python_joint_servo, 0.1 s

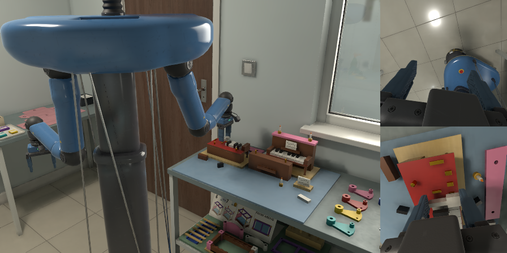R joints 34 22 83 0 -105 -79, 484 -488 842, 0 0 -100, 71 -71 0, 55. L joints 44 -5 112 0 -107 -27, 310 440 809, 0 0 -100, 30 -95 0, 94. Torso joints 675. Base. Camera -1157 -152 1563, 93 -8 -37, -9 -100 -1
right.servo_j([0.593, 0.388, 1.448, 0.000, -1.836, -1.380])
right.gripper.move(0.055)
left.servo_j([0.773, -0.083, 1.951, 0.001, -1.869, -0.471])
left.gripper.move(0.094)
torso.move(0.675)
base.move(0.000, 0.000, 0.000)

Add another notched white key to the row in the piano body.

right.servo_j([0.591, 0.386, 1.444, 0.000, -1.830, -1.377])
right.gripper.move(0.048)
